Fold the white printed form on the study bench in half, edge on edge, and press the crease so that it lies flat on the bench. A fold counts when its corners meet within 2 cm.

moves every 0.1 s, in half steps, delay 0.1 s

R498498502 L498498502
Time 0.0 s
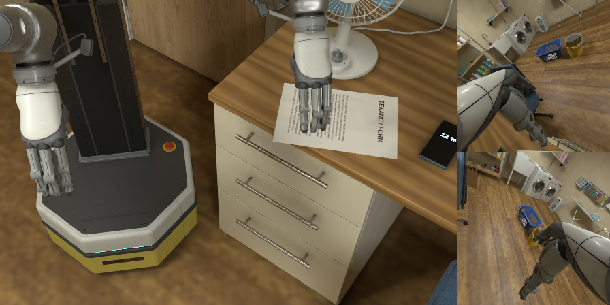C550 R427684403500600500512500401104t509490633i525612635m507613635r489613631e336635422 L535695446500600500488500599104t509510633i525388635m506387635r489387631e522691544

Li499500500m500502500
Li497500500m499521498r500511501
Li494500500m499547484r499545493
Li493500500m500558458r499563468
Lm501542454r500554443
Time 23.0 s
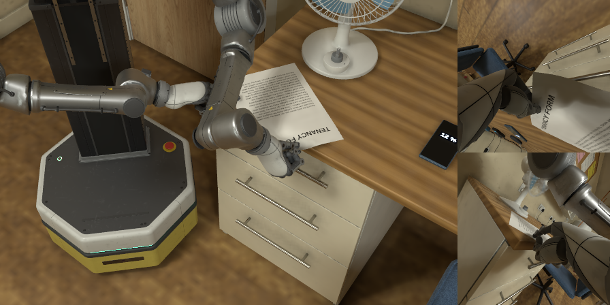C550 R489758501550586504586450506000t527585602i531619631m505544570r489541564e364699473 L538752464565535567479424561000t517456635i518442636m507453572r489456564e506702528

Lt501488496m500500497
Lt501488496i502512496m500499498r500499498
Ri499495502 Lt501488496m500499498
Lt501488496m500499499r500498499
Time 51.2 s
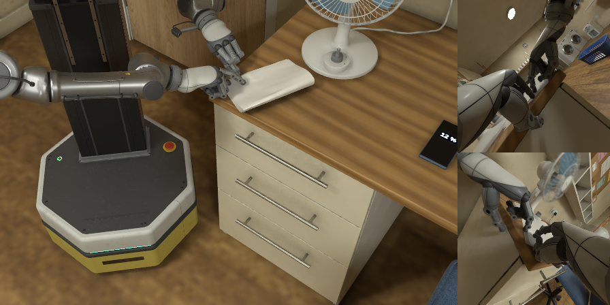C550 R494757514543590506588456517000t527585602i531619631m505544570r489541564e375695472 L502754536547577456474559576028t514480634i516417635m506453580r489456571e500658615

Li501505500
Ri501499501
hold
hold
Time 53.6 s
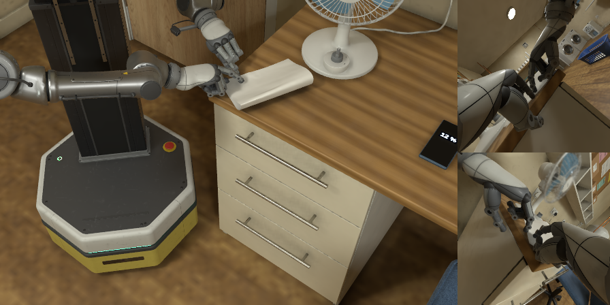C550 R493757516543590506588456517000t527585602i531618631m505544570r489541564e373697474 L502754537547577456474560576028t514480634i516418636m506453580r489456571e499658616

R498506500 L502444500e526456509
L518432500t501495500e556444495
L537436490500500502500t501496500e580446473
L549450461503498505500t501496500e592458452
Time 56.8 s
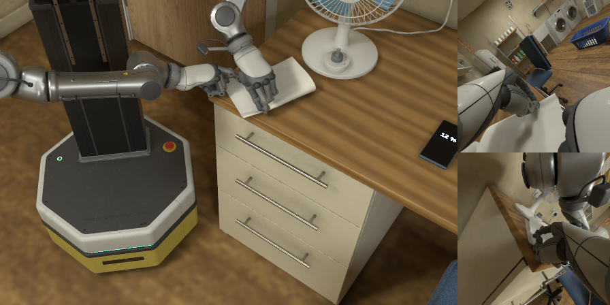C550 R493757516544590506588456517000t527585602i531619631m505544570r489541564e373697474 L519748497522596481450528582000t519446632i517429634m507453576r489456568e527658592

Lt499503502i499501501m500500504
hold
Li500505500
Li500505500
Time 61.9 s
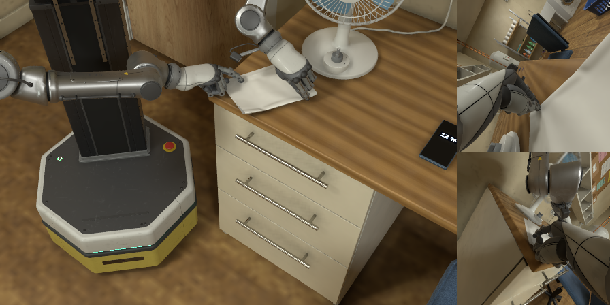C550 R493757516543590506588456517000t527585602i531618631m505544570r489541564e373697474 L548747507547588499449528581000t518451634i519440636m507452568r489453561e532652590

Lt501485494
Lt501485494
Lt501485495
Lt501485495
Lt501485494
Lt501485494
Lt501485494
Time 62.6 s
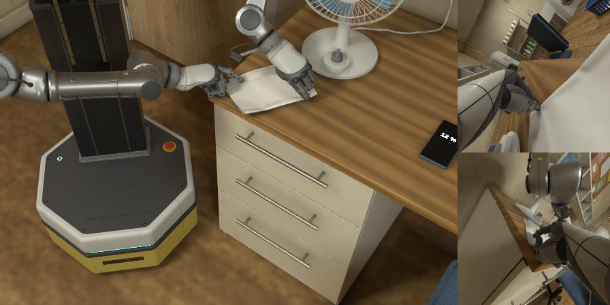C550 R493757516544590507588456517000t527585602i531619631m505544570r489541564e373697474 L548747507547588499449528581000t518451635i519440636m507452568r489453561e532652590

Lt501485494
Lt501485494
Lt501485494
Lt501485494
Lt501485494
Ri500499500 Lt501485494
Lt501485494
Lt501485494
Lt501485494
Lt501485495
Lt501485495
Lt501485494
Lt501485494
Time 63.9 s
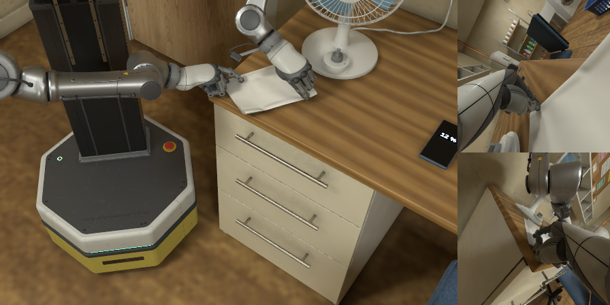C550 R493757516543590506588456517000t527585602i531619631m505544570r489541564e373697474 L548747507547588499449528581000t518451635i519440636m507452568r489453561e532652590

Lt501485494
Lt501485494
Lt501485494
Lt501485494
Lt501485494
Ri500500501 Lt501485494
Lt501485494
Lt501485494
Lt501485494
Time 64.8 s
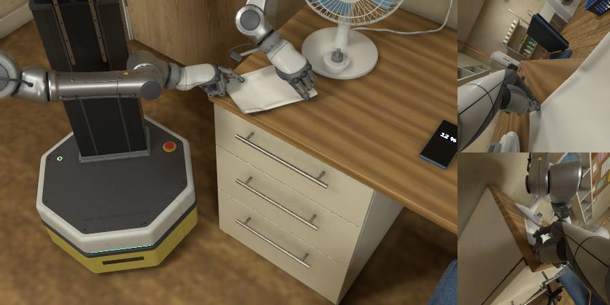C550 R493757516543590506588456517000t527585602i531619631m505544570r489541564e373697474 L548747507547588499449528581000t518451634i519440636m507452568r489453561e532652590

Ri500498500 Lt501485494
Lt501485495
Lt501485495
Lt501485494
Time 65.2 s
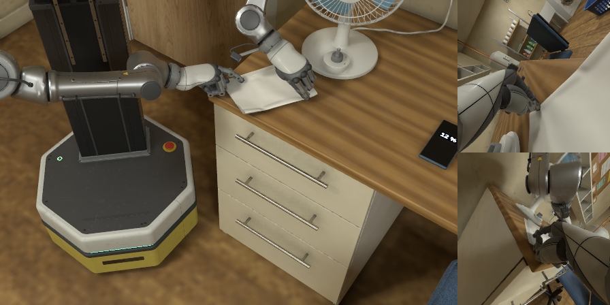C550 R493757516544590506588456517000t527585602i531619631m505544570r489541564e373697474 L548747507547588499449528581000t518451635i519440636m507452568r489453561e532652590

Lt501485494
Lt501485494
Lt501485494
Lt501485494
Lt501485494
Lt501485494
Lt501485494
Lt501485494
Lt501485494
Lt501485494
Lt501485494
Lt501485495
Lt501485495
Lt501485494
Ri500498501 Lt501485494
Lt501485494
Lt501485494
Lt501485494
Lt501485494
Lt501485494
Lt501485494
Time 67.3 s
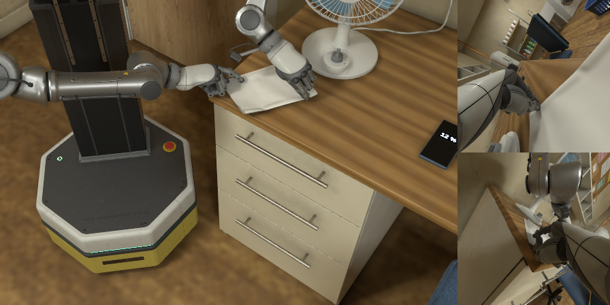C550 R493757516544590506588456517000t527585602i531619631m505544570r489541564e373697474 L548747507547588499449528581000t518451635i519440636m507452568r489453561e532652590

Lt501485494
Lt501485494
Lt501485494
Lt501485494
Lt501485495
Ri500498500 Lt501485495
Lt501485494
Lt501485494
Lt501485494
Lt501485494
Lt501485494
Lt501485494
Lt501485494
Lt501485494
Lt501485494
Lt501485494
Lt501485494
Ri500499501 Lt501485494
Lt501485495
Lt501485495
Lt501485494
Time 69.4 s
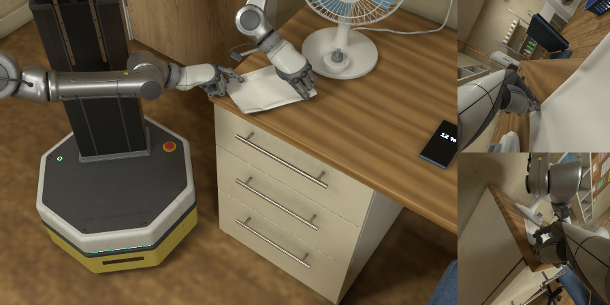C550 R493757516544590506588456517000t527585602i531619631m505544570r489541564e373697474 L548747507547588499449528581000t518451635i519440636m507452568r489453561e532652590

Lt501485494
Lt501485494
Lt501485494
Lt501485494
Lt501485494
Lt501485494
Lt501485494
Lt501485494
Lt501485494
Rt499497503i499499500 Lt501485494
Lt501485494
Lt501485495
L498496500t501485495
L498482500t501485494
Ri500499501 L493466497t501485494e514474499
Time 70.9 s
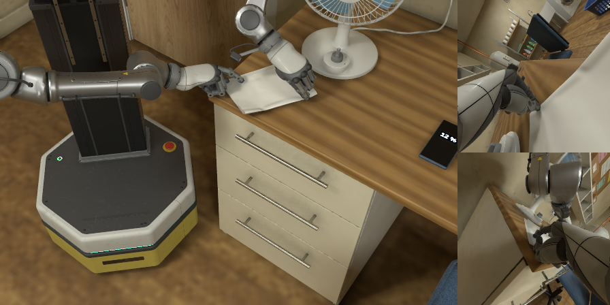C550 R493757516544590506588456517000t527585602i531619631m505544570r489541564e373697474 L548747507547588499449528581000t518451635i519440636m507452568r489453561e532652590

L469466488495504507500t501485494e510478500
L443474479491506514500t501485494e503490504
L431486473489508518500t501485494
L433500471488508519500t501485494
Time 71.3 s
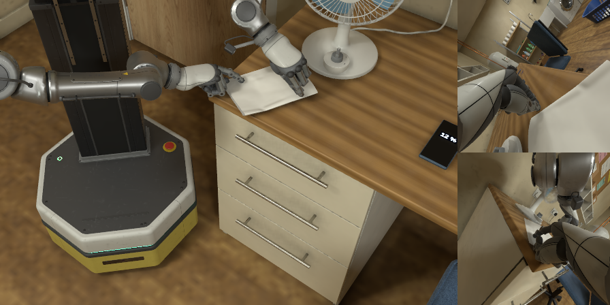C550 R493757516544590506588456517000t527585602i531619631m505544570r489541564e373697474 L541741504542591495449528582000t518451635i519440636m507452568r489453561e534648591

L446512476491506514500t500495497i500510496m500499499r500499499
L462522485494504509500t500501499i499504499m500500502r500501501
Ri501498500 L478528492m500501504r500502503
L491528498498502502500t501497498i501504499m500501505r500502504e494518493
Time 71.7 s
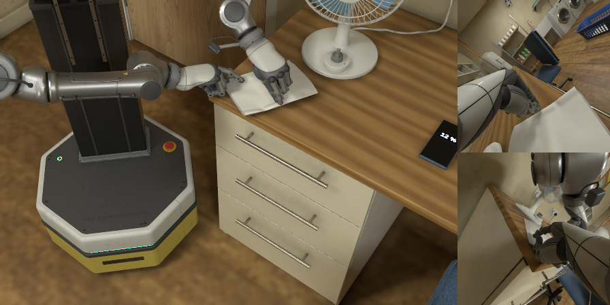C550 R493757516544590506588456517000t527585602i531619631m505544570r489541564e373697474 L529744498532594487450528582000t518453634i518441636m507451567r489453560e531654591

L498516500t502491498i501507498m500501504r500501504
L498504500t503485496i502512495m500500501r500500501
Lt503483495i502515494m500500498r500499499
Lm500500497r500499497
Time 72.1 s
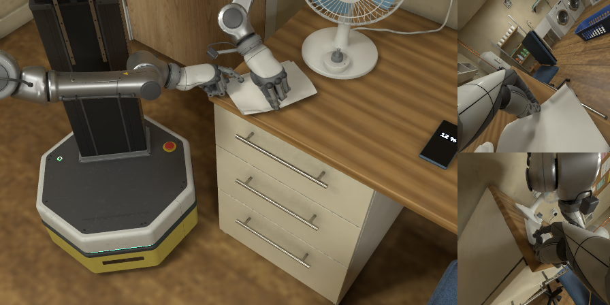C550 R493757516544590506588456517000t527585602i531619631m505544570r489541564e373697474 L528747498531594486450528582000t518453634i518441636m507453573r489455565e530657590

Ri500499501 Lm500500497
Lt502484495i503516494m500499497r500499497
Lt502484495
Ri500498501 Lt502484495
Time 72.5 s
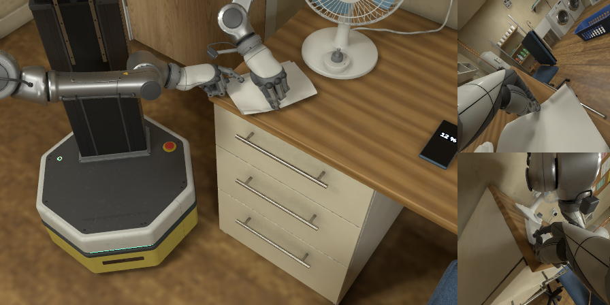C550 R493757516543590506588456517000t527585602i531619631m505544570r489541564e373697474 L528747498531594486450528582000t518452635i518441636m507452569r489454562e530657590

Lt501484494
Lt501485494
Lt501485494
Lt501485494
Lt501485494
Lt501485494
Lt501485494
Ri499497500 Lt501485494
Lt501485494
Lt501485494
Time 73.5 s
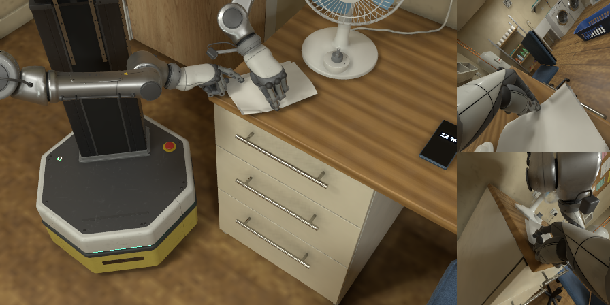C550 R493757516544590506588456517000t527585602i531619631m505544570r489541564e373697474 L528747498531594487450528582000t518451635i518440636m507451568r489453560e530657590

Ri500498501 Lt501485494
Lt501485494
Ri501498501 Lt501485495
Lt501485495
Lt501485494
Lt501485494
Lt501485494
Ri501499501 Lt501485494
Lt501485494
Lt501485494
Lt501485494
Lt501485494
Ri501498501 Lt501485494
Lt501485495
Lt501485495
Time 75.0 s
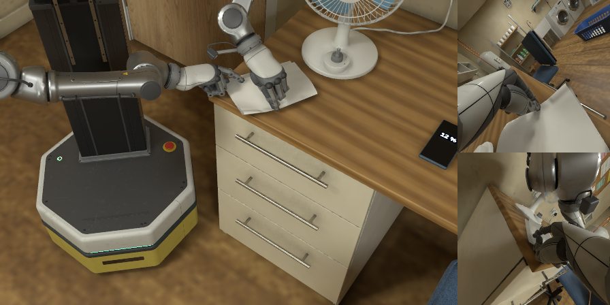C550 R493757516544590506588456517000t527585602i532619631m505544570r489541564e373697474 L528747498531594486450528582000t518451635i518440636m507451568r489453560e530657590

Ri500497500 Lt501485494
Lt501485494
Lt501485494
Lt501485494
Lt501485494
Ri500498501 Lt501485494
Lt501485494
Lt501485494
Lt501485494
Rt499497503 Lt501485495
Lt501485495
Lt501485494
Lt501485494
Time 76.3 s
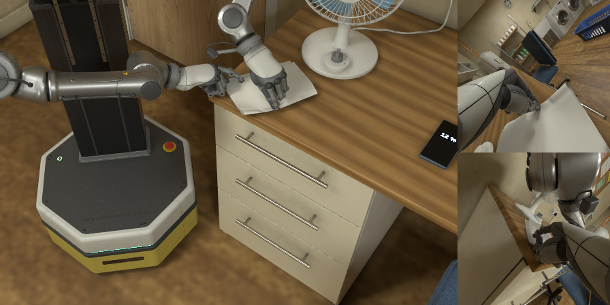C550 R493757516544590506588456517000t527585602i531618631m505544570r489541564e373697474 L528747498531594486450528582000t518451635i518440636m507451568r489453560e530657590

Lt501485494
Lt501485494
Lt501485494
Lt501485494
Ri499498501 Lt501485494
Lt501485494
Lt501485494
Lt501485495
Lt501485495
Ri500499501 Lt501485494
Rt499498503 Lt501485494
Lt501485494
Ri500498501 Lt501485494
Lt501485494
Lt501485494
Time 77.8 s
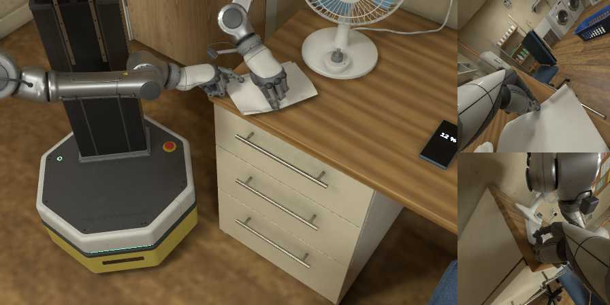C550 R493757516544590507588456517000t527585602i531619631m505544570r489541564e373697474 L528748498531594486450528582000t518451634i518440636m507451568r489453560e530657590

Lt501485494
Rt499497503i500497500 Lt501485494
Lt501485494
Lt501485495
Lt501485495
Lt501485494
Lt501485494
Lt501485494
Lt501485494
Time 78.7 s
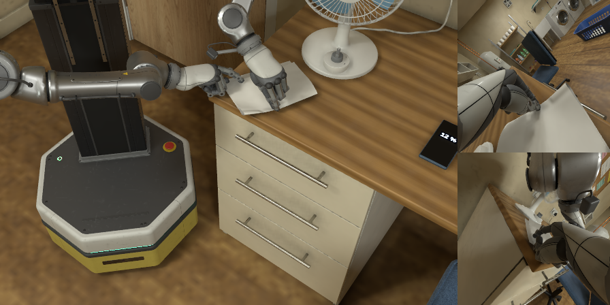C550 R493757516544590506588456517000t527585602i531619631m505544570r489541564e373697474 L528747498531594486450528582000t518451635i518440636m507451568r489453560e530657590

Ri500498501 Lt501485494
Lt501485494
Lt501485494
Lt501485494
Ri500498501 Lt501485494
Lt501485494
Lt501485495
Lt501485495
Lt501485494
Lt501485494
Lt501485494
Lt501485494
Lt501485494
Rt499497504 Lt501485494
Lt501485494
Lt501485494
Lt501485494
Lt501485494
Lt501485495
Lt501485495
Lt501485494
Lt501485494
Rt499496503 Lt501485494
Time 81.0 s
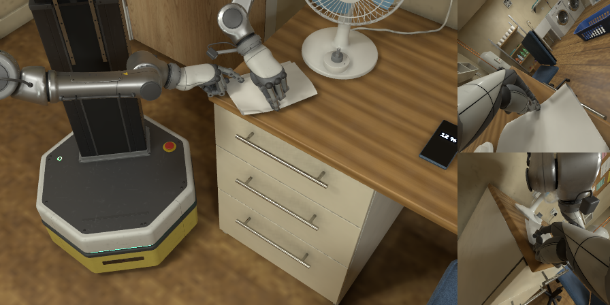C550 R493757516544590506588456517000t527585602i531618631m505544570r489541564e373697474 L528747498531594486450528582000t518451635i518440636m507451568r489453560e530657590

Lt501485494
Lt501485494
Lt501485494
Lt501485494
Lt501485494
Rt499497504 Lt501485494
Lt501485494
Lt501485495
Ri500499501 Lt501485495
Lt501485494
Lt501485494
Ri500498500 Lt501485494
Lt501485494
Lt501485494
Lt501485494
Lt501485494
R498506500 L502500502t501485494
R500506500 L507500505t501485494
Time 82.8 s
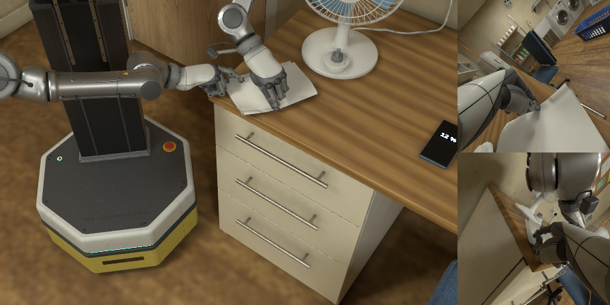C550 R493757516543590506588456517000t527585602i531619631m505544570r489541564e373697474 L528748498531594486450528582000t518451634i518440636m507451568r489453560e530657590

R504506501 L512500510t501485494
R507506503 L517500513t501485494
R509506502 L521500514t501485495
R507506503 L521500514t501485495
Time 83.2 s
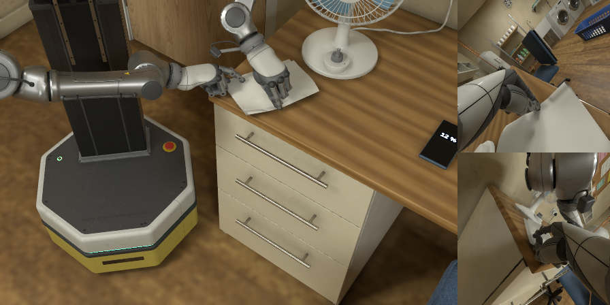C550 R493757516544590507588456517000t527585602i531618631m505544570r489541564e374697474 L530748499530594486450528582000t518451634i518440636m507451568r489453560e530655591

R506506501 L517500511t501485494
R502506502 Lt501485494
Lt501485494
Lt501485494
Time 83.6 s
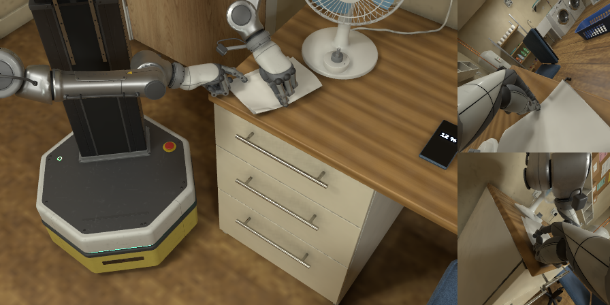C550 R495757516544590507588456517000t527585602i531618631m505544570r489541564e375696474 L534747501530594486450528582000t518451635i518440636m507451568r489453560e531652592

Lt501485494
Lt501485494
Lt501485494
Lt501485494
Rt499498503 Lt501485494
Lt501485494
Lt501485494
Lt501485495
Ri501499501 Lt501485495
Rt499497503 Lt501485494
Lt501485494
Lt501485494
Lt501485494
Lt501485494
Lt501485494
Ri500498500 Lt501485494
Lt501485494
Lt501485494
Ri499499501 Lt501485494
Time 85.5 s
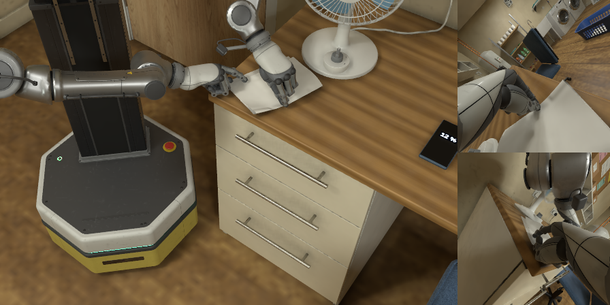C550 R495757516544590507588456517000t527585602i531618631m505544570r489541564e375696475 L534748501530594486450528582000t518451634i518440636m507451568r489453560e531652592

Lt501485494
Lt501485495
Lt501485495
Lt501485494
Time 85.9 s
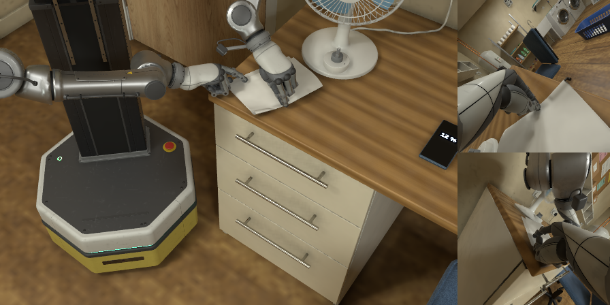C550 R495757516544590507588456517000t527585602i531619631m505544570r489541564e375696474 L534747501531594486450528582000t518451635i518440636m507451568r489453560e531652592

Ri500498500 Lt501485494
Lt501485494
Lt501485494
Lt501485494
Lt501485494
Lt501485494
Lt501485494
Lt501485494
Lt501485494
Lt501485494
Ri500499501 Lt501485494
Lt501485495
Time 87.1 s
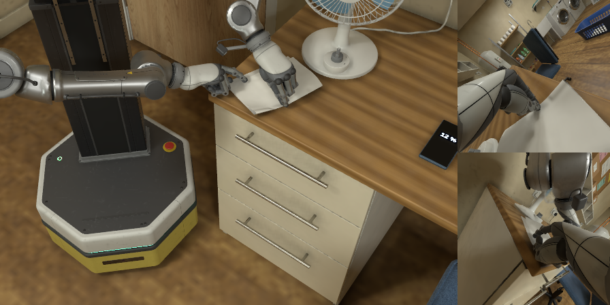C550 R495757516544590507588456517000t527585602i531618631m505544570r489541564e375696474 L534748501531594486450528582000t518451634i518440636m507451568r489453560e531652592

Lt501485495
Lt501485494
Lt501485494
Lt501485494
Lt501485494
Lt501485494
Lt501485494
Lt501485494
Ri500498500 Lt501485494
Lt501485494
Lt501485494
Lt501485494
Lt501485494
Lt501485494
Lt501485495
Lt501485495
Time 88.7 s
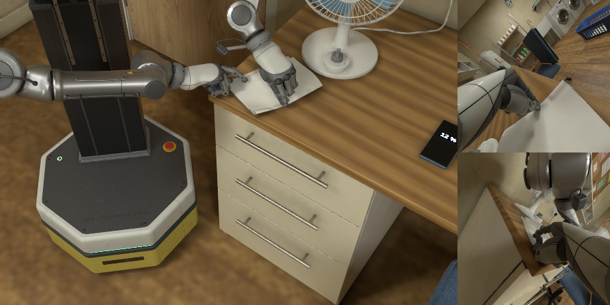C550 R495757516544590507588456517000t527585602i531618631m505544570r489541564e375696474 L534747501531594486450528582000t518451635i518440636m507451568r489453560e531652592

Ri500499501 Lt501485494
Lt501485494
Lt501485494
Lt501485494
Lt501485494
Lt501485494
Lt501485494
Lt501485494
Lt501485494
Lt501485494
Lt501485494
Lt501485494
Lt501485494
Lt501485495
Lt501485495
Lt501485494
Lt501485494
Rt499496504 Lt501485494
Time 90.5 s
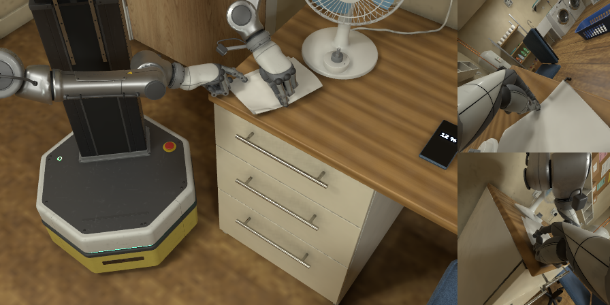C550 R495757516544590507588456517000t527585602i531619631m505544570r489541564e375696474 L534747501531594486450528582000t518451635i518440636m507451568r489453560e531652592

Ri500498500 Lt501485494
Lt501485494
Lt501485494
Lt501485494
Ri500499500 Lt501485494
Lt501485494
Lt501485494
Rt499497504i500500501 Lt501485494
R500504502 Lt501485494
R503494504 Lt501485494
R505480503t499497503 Lt501485494
R492468483t500499500e494488473 Lt501485495
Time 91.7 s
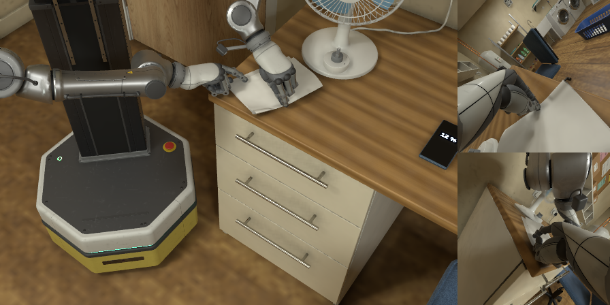C550 R495756517543590506588456517000t527584604i531618631m505544570r489541564e376696474 L534748501531594486450528582000t518451634i518440636m507451568r489453560e531652592

R477464458t500501498i500501500e481478449 Lt501485495
R479468439t501502498 Lt501485494
R491476428 Lt501485494
R506484421t500501499 Lt501485494
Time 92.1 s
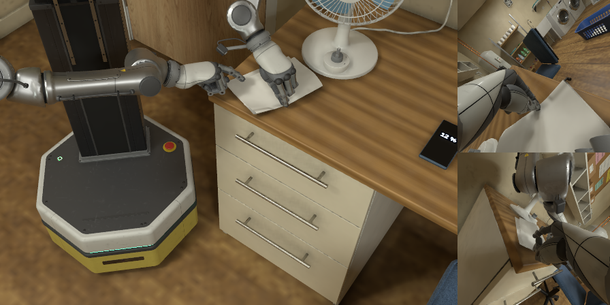C550 R493749509543590506588456517000t527584603i531619631m505544570r489541564e373692465 L534747501531594486450528582000t518450635i518440636m507451568r489453560e531652592

R518488421 Lt501485494
R530498435 Lt501485494
R539508449 Lt501485494
R538518468 Lt501485494
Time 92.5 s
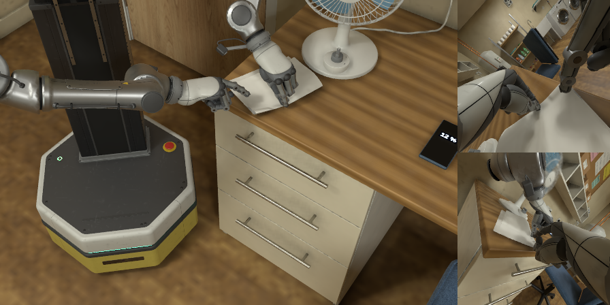C550 R497748492543590506588457517000t527585602i531619632m505544570r489541564e379679453 L534747501531594487450528582000t518451635i518440636m507451568r489453560e531652592

R533526481 Lt501485494
R519528492 Lt501485494
R504526499 Lt501485494
R496526503 Lt501485494
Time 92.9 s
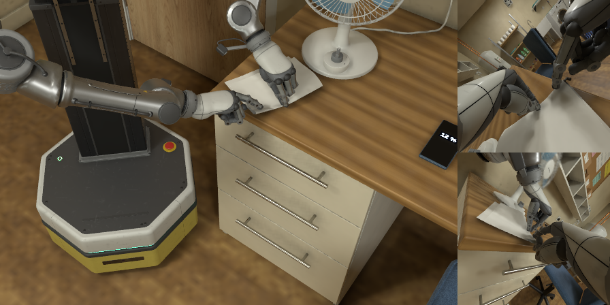C550 R504753487543590506588457517000t527585602i531619632m505544570r489541564e391672455 L534748501530594486450528582000t518450634i518440636m507451568r489453560e531652592

R496524501 Lt501485494
R498514502 Lt501485495
Ri500498500 Lt501485495
Ri500496501 Lt501485494
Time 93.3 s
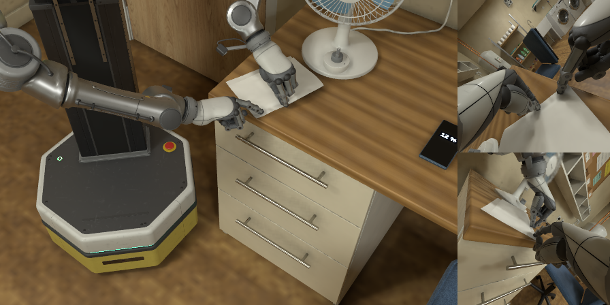C550 R504757487544590506588456517000t527585602i531622630m505544570r489541564e393674458 L534748501531594486450528582000t518451634i518440636m507451568r489453560e531652592

R498502500i500495501 Lt501485494
Ri500494502 Lt501485494
Ri500494502 Lt501485494
Ri500493503 Lt501485494
Ri500492503 Lt501485494
Lt501485494
Ri500491503 Lt501485494
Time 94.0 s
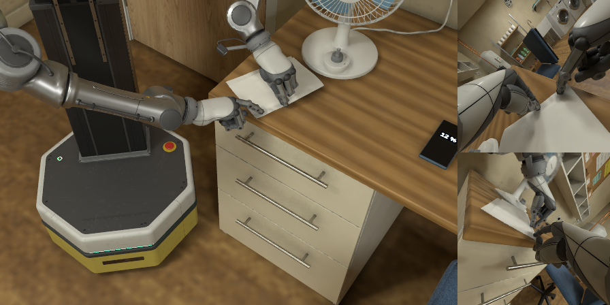C550 R504757487544590507588456517000t527585602i531621630m505544570r489541564e393674458 L534748501530594486450528582000t518450634i518440636m507451568r489453560e531652592

Lt501485494
Ri500490503 Lt501485494
Lt501485494
Ri500490504 Lt501485494
Lt501485494
Lt501485494
Ri499490503 Lt501485494
Lt501485494
Ri499489503 Lt501485494
Lt501485494
Ri499489504 Lt501485495
Lt501485495
Lt501485494
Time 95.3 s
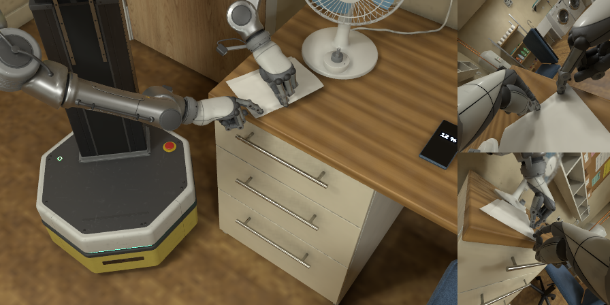C550 R504757487544589507588455517000t527585602i531619631m505544570r489541564e393674458 L534748501530594486450528582000t518450634i518440636m507451568r489453560e531652592

Lt501485494
Lt501485494
Ri499489504 Lt501485494
Lt501485494
Ri499488503 Lt501485494
Lt501485494
Lt501485494
Lt501485494
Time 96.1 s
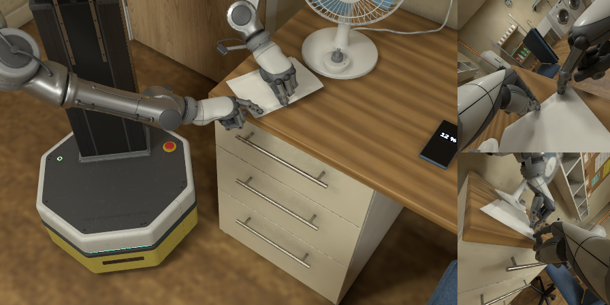C550 R504757487545589507588455517000t527585602i531619631m505544570r489541564e393674458 L534748501530594486450528582000t518450634i518440636m507451568r489453560e531652592

Lt501485494
Lt501485494
Lt501485494
Lt501485494
Lt501485494
Ri499489504 Lt501485494
Lt501485494
Lt501485494
Lt501485494
Ri499488504 Lt501485494
Lt501485494
Lt501485494
Lt501485495
Ri499488503 Lt501485495
Lt501485494
Lt501485494
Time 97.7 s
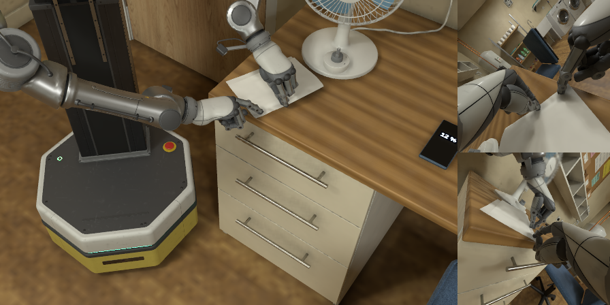C550 R504757487545589507588455517000t527585602i531619631m505544570r489541564e393674458 L534747501531594486450528582000t518450635i518440636m507451568r489453560e531652592

Lt501485494
Lt501485494
Lt501485494
Lt501485494
L500500502t501485494
R496506499 L501502504t501485494
R496508499 L505504505t501485494
L519504512503496495500t501486495
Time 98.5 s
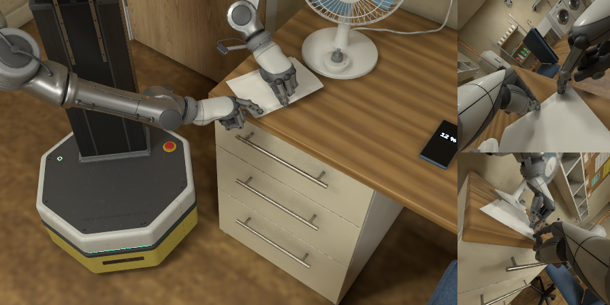C550 R504757487545589507588455517000t527585602i531619631m505544570r489541564e393674458 L534748502530594486450528582000t518450634i518440637m507451568r489453560e531652592

R496508499 L535504521506492491500t501486495i502518493e504494499
L542504526508490488500t501486495e505494497
L542504528508488488500t501486495e502498500
L542504528508488488500t501486495e498500502
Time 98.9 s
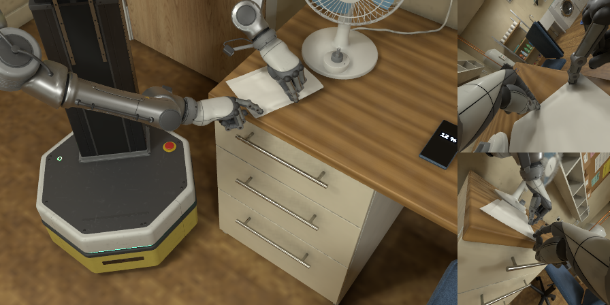C550 R504757487545589507587455517000t527585602i531619631m505544570r489541564e393674458 L541748506537593492447528580000t519449634i517439637m507451568r489453560e532651592

L542504528507490486500t501486495e498502500
L544504528507490486500t501487495e500502498
L542506528508490488500t501487495e500500500
L544506528508488488500t501487495e498504500
